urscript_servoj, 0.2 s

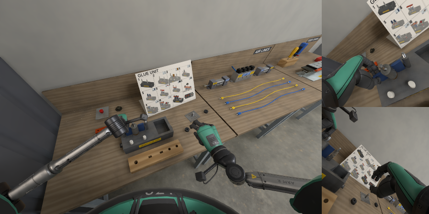R joints 20 74 -79 131 -66 -54 109, 365 -168 184, 70 11 -71, 65 31 69, 19, tips 15 30 124, 24 64 125, 6 64 125, -10 40 66, -22 39 59. L joints 16 40 -46 118 1 -85 73, 420 166 129, 4 1 -100, -93 -36 -4, 8, tips 14 -34 124, 24 -57 126, 6 -57 126, -10 -43 56, -22 -42 51. Torso joints 419. Base. Head -2 47. Camera 82 -3 658, 68 -2 -74, -3 -100 0
servoj([0.3428, 1.2879, -1.3847, 2.2855, -1.1472, -0.9456, 1.8986]) # right
rq_move(204) # right
set_thumb([0.015, 0.030, 0.124]) # right
set_index([0.024, 0.064, 0.125]) # right
set_middle([0.006, 0.064, 0.125]) # right
set_ring([-0.010, 0.040, 0.066]) # right
set_little([-0.022, 0.039, 0.059]) # right
servoj([0.2773, 0.6945, -0.8000, 2.0660, 0.0253, -1.4851, 1.2717]) # left
rq_move(233) # left
set_thumb([0.014, -0.034, 0.124]) # left
set_index([0.024, -0.057, 0.126]) # left
set_middle([0.006, -0.057, 0.126]) # left
set_ring([-0.010, -0.043, 0.056]) # left
set_little([-0.022, -0.042, 0.051]) # left
set_torso([0.419])
set_base([0.000, 0.000, 0.0000])
set_head([-0.0316, 0.8215])

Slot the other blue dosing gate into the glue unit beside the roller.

rq_move(203) # right
set_little([-0.021, 0.039, 0.059]) # right
rq_move(201) # left
set_thumb([0.015, -0.029, 0.124]) # left
set_index([0.023, -0.064, 0.126]) # left
set_middle([0.006, -0.064, 0.126]) # left
set_ring([-0.010, -0.040, 0.059]) # left
set_little([-0.022, -0.040, 0.054]) # left
